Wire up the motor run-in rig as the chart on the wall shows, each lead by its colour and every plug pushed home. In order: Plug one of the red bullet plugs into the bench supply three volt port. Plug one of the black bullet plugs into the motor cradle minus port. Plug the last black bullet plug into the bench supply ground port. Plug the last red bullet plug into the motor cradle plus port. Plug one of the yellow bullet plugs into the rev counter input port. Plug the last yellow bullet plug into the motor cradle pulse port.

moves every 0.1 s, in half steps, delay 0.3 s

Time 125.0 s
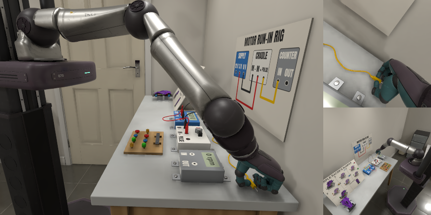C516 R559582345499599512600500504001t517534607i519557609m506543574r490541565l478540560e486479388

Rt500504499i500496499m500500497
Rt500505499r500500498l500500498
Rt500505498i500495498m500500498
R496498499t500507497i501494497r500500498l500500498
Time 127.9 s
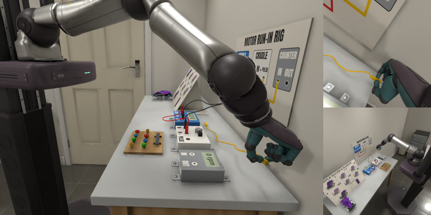C516 R561559337502600508600498504000t518536607i519555608m507544564r490543557l478542552e484464388

R506412445488500492500
R506410451488500492500
R504406457488500492500
R500404462487498494500
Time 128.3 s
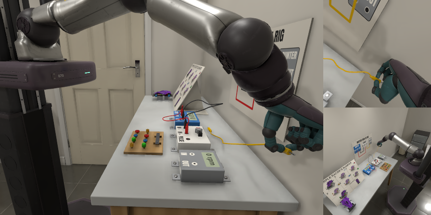C516 R563545327507600501600493505000t518536607i519555608m507545563r490543556l478541551e482460385

R501402466487498494500
R500402468488498492500
R499406470490500492500
R498416474492500493500
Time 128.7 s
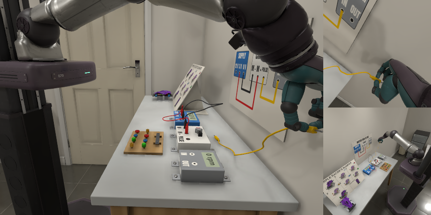C516 R564530319511599494599489507000t518536607i519555608m507545563r490543556l478541551e480454384

R498434480493500496500
R498456487
R498476493496500499500
hold
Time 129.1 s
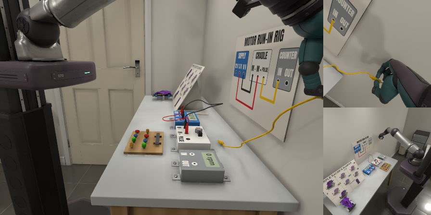C516 R565514314515598488599486508000t518536607i519555608m507545563r490543556l478541551e477448384

R498494499
hold
hold
hold
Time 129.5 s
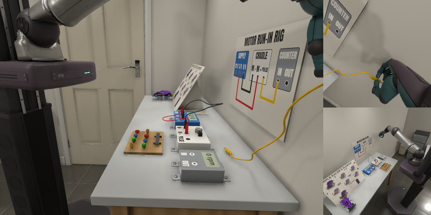C516 R565510313516598486599485508000t518536607i519555608m507545563r490543556l478541551e477448384

R482510509503508499500
R462526519505518497500
R436546534507532498500
R415560546511542497500e495458585
R402572554513550498500
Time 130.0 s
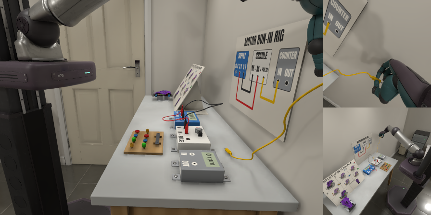C516 R564511313516598486599485506000t518536607i519555608m507545563r490543556l478541551e477446386

R393578555513554498500
R391580556513554500500
R388582558513554500500
R388580558513554500500e493492571
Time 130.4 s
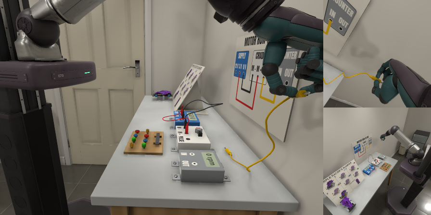C516 R550521321515598489597483481000t518536607i519555608m507545563r490543556l478541551e475438400

R390582558513556500500e501508574
R391580556513556498500e508524578
R391582556513556498500e510534579
R389580556513556498500e510544579
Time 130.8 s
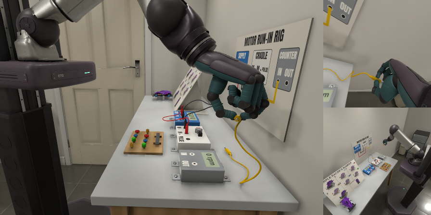C516 R532535330513599492585485450000t518536607i519555609m507545563r490543556l478541551e474436412

R389580556513554498500e508548577
R389580554513554498500e508552572
R391580555513554498500e506554565
R391580555515556499500e503554560
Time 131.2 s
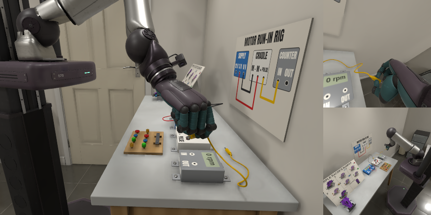C516 R514549340512599496564489424000t518536607i519555609m507545563r490543556l478541551e475442426

R394582553513554498500e504556552
R404590548513548500500e509568543
R420594539509538499500e513580532
R448586525506526500500e514580521
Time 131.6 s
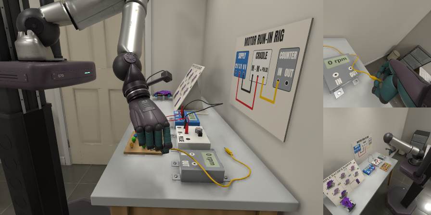C516 R496563350513599500537495407000t518536607i519555609m507545563r490543556l478541551e476452437

R471570511
R488544504
R496524501
hold
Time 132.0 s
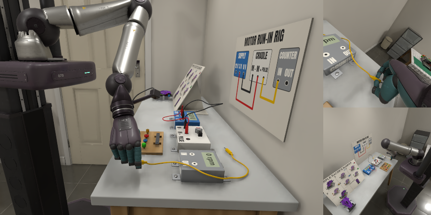C516 R484578356514599502516499401000t518536607i519555609m507545563r490543556l478541551e478465442

hold
hold
hold
hold
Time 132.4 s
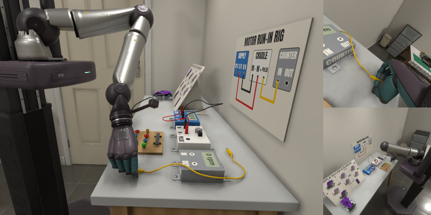C516 R483582357514599502515500401000t518536607i519555609m507545563r490543556l478541551e479468442

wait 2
Rt501511495i501489494
Rt500499500i500499500
Rt500498500i498502500
Rt500496500i495505500
Rt500491500i498511499m500499503r500499502l500500501
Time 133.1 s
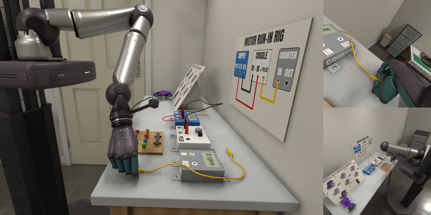C516 R483582357514599502515500401000t518535607i524555609m507545563r490543556l478541551e479468442

R498498499t500491501i498511499m500499506r500498504l501499504
R499478497502492501500t499497499i498506499r500499503l500499503
R501460498503480503500t500501499m500500506r500497504l501498505
R503456497507458511500m500499505r500499505
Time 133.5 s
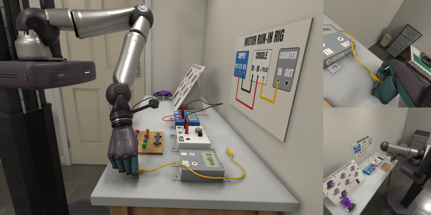C516 R483582357514599502515500401010t518529607i519563608m507545565r490542557l478541552e479468442

R509466499510436516500m500499504l501499504e508454444
R509480497511420516500r500501503e516472434
R511488499513412517500m500500501e517488430
R511490499512408515500r500500501e518498434
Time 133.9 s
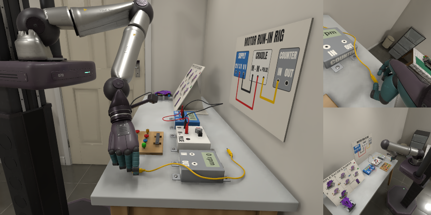C516 R484577357509599506530503405012t518528606i517567608m507544572r490539563l479539558e479460436

R510492501511406512500r500500501e517506436
R508492501510406509500e516514444
R508492501510406508500e516518446
R508492501509406505500m500500501e514522450
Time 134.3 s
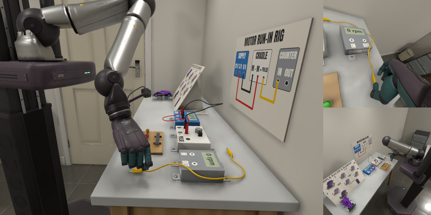C516 R485575357494599513572513432012t518528606i517567608m507543574r490540565l479539559e482459426

R508492503509406503500e513524449
R508492503508406501500e511524455
R508492503509408499500e509526459
R508492503509408497500e508526463
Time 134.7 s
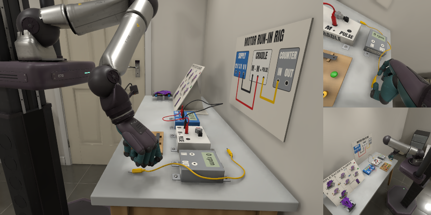C516 R487573357482598512596520480012t518528606i517567608m507543574r490540566l479539559e485462418

R508492503508406494500e507526466
R507492504509406492500e506522470
R508490503509406492500e505524472
R506490502511408493500e505528478
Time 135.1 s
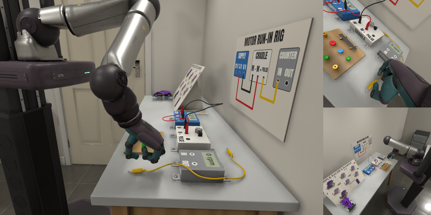C516 R488572358478597505592519534012t518528606i517567608m507543574r490540566l479539559e486466411

R506492502511408493500e504528480
R506492502513408494500
R508492503513408494500
R508494503515410494500
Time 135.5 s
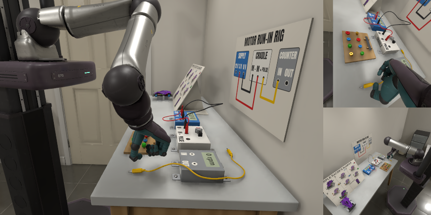C516 R490571358481598498560513579012t518528606i517567608m507543574r490540566l479539559e487470408

R508500503514414496500
R504516501511434497500
R504528501507456498500
R500528500504476499500
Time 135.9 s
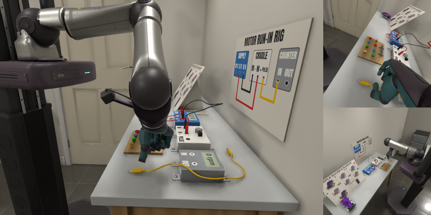C516 R492570359486599497512505599012t518528606i517567608m507543574r490540566l479539559e487474406

hold
R498506499
hold
hold
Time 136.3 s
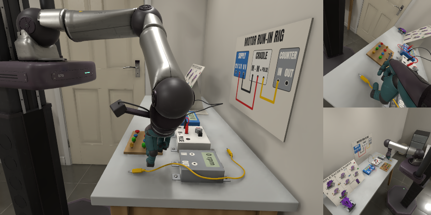C516 R493574359488599498486500599012t518528606i517567608m507543574r490540566l479539559e488479405

hold
R492504497500506500500
R485510495500512500500
R475518492500520500500
R470524490501526498500
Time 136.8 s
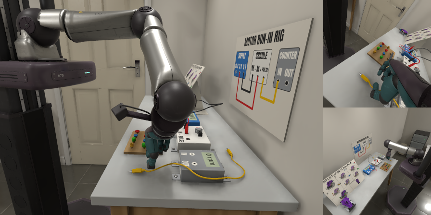C516 R493574359488599498485500599012t518528606i517567608m507543574r490540566l479539559e488479405

R470530490501524498500
R473534491500520500500e500524481
R480530496500512500500
R488526498
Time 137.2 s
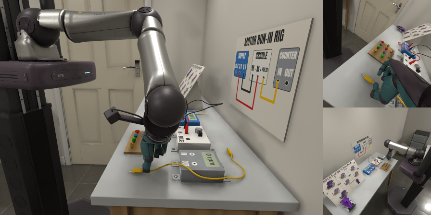C516 R489578358488599500496500600012t518528606i517567608m507543574r490540566l479539559e488480402

hold
hold
hold
R498500499t500505500i501495500
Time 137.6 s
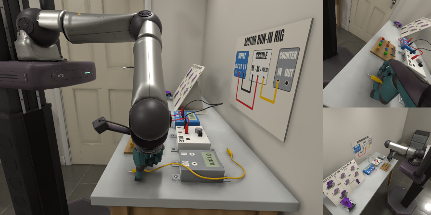C516 R486583357488599501503500600012t518528606i517567608m507543574r490540566l479539559e487483401

R498498499
hold
Ri500496500
Ri500496500
Rt500501500i500496500
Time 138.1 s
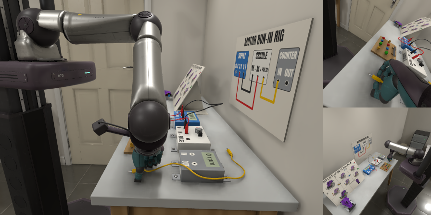C516 R486583357488599500504500600006t518532606i518562607m507543574r490540566l479539559e487483401

Rt500503500i501496500
Rt500502500i500500501
Rt501506497i501494497m500500498r500500499l500500499
Rt501513493i502488492m500500497r500500497l500500498
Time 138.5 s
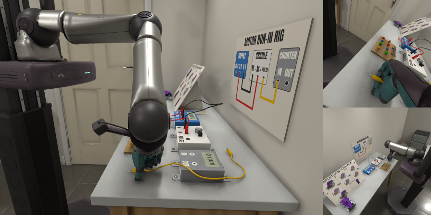C516 R486583357488599500503500600002t518533606i518558608m507543574r490540566l479539559e487483401

Rt502518489i504483488m500500497l501500497
Rm500500497r500500497
Rt502517491i503484491m500500497r500500497l501501497
Rt502514492m500500497r500500497
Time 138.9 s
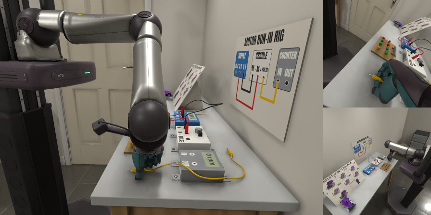C516 R486583357488599500503500600000t518536605i519556606m507543572r490540564l479539558e487483401

R498496499t501511494i502490495m500500497r500500497l500500498
R498490499t501510494i502491495m500500497r500500497l500500498
R498480499t501511494i502490495m500500497l500500498
R498468499m500501498r500501498l500501498
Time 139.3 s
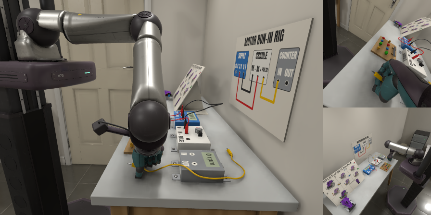C516 R486583357488599500503500600000t518541604i520551605m507544567r490540561l479540555e487483401

R498452499t501512493i502489494m500501498
R497442501t502513492i503488493l500501499
R497440501t502514492r499501499l500501499
R497448501t502515491i503487492
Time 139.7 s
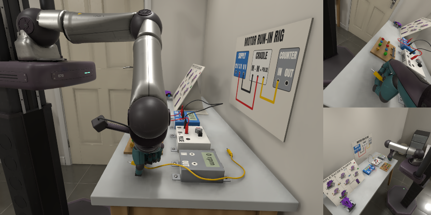C516 R486579357488599500503500600000t518540605i519551606m507544564r491540558l479540552e487480401

R498462499i503487491r499501499
R498478499t502516490i503486490r500502499
R498488499t502517490
Rt502517489
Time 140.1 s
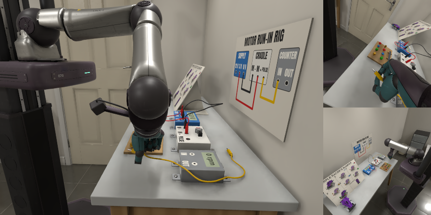C516 R486570357488599500503500600000t518540606i519550607m507545563r490541557l478541551e487474403

Ri503485489
Rt502518488
Ri504484488
hold
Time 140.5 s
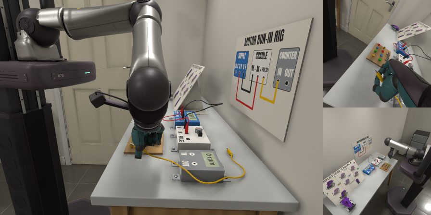C516 R486568357488599500503500600000t518541606i520550607m507545563r490543556l478541551e487473404

Rt503519487i504483487
hold
Rt503519486
hold
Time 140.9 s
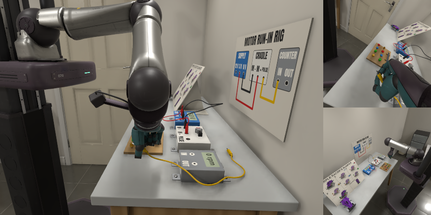C516 R486568357488599500503500600000t518541606i519550607m507545563r490543556l478541551e487473404

hold
R498510499
R498520499
R498536499
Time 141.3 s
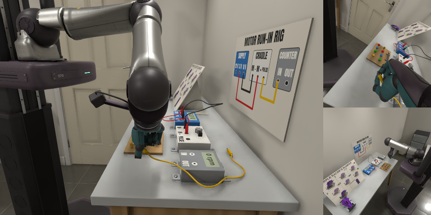C516 R486568357488599500503500600000t518541606i519550607m507545563r490543556l478541551e487473404

R498548499
R498554499e502540488
R498548499e501538490
hold
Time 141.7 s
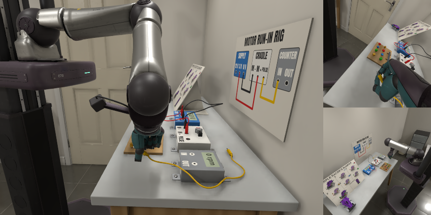C516 R486572357488599500503500600000t518541606i519550607m507545563r490543556l478541551e487476402

hold
R497502501
hold
R498498499
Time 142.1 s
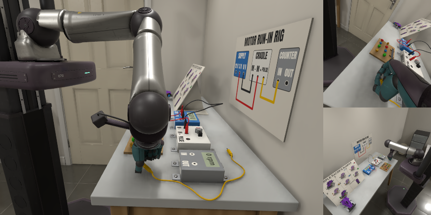C516 R486579357488599501503500600000t518541606i519550607m507545563r490543556l478541551e487481401

R498498499
R498508499t502515489i503487490m500500501r500500501l500500501
R498520499t501503496i501500496m500499505r500497503
R498522499t500490501i499513500m499499510r500497506l501498504
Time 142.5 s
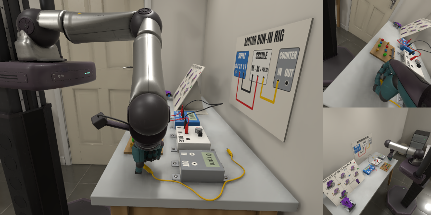C516 R486579357488599500503500600000t518541606i519550607m507545563r490543556l478541551e487481401

R498514499t499486500i498516501m500500506r500499505l501498507
Rt499487502m500501504r500500504
Rm500500504
Rt500498500r500500502l500500502
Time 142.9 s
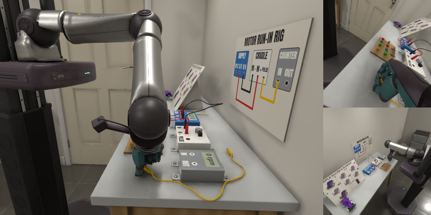C516 R486582357488599501503500600000t518537606i519558606m506543570r490540560l479540554e487483401

Rr500500502
Ri500499500r500500502
Rt500501500r500500502
hold
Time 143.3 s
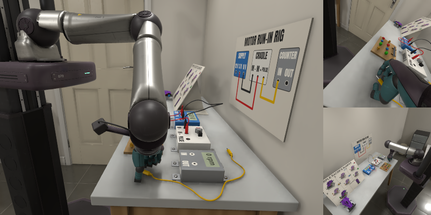C516 R486583357488599500503500600013t517527606i518567608m506543575r490540564l479539559e487483401

hold
R498484499500502500500
R503470497500506500500
R518460491500522500500
R535460484500540500500
R547468478500554500500
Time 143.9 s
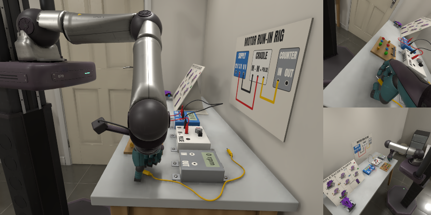C516 R486581357488599501505500600012t517528606i518566608m506543575r490540566l479539560e487481401

R552478475500558500500
R545486479500550500500
R533490484501538498500
R520494492501524498500
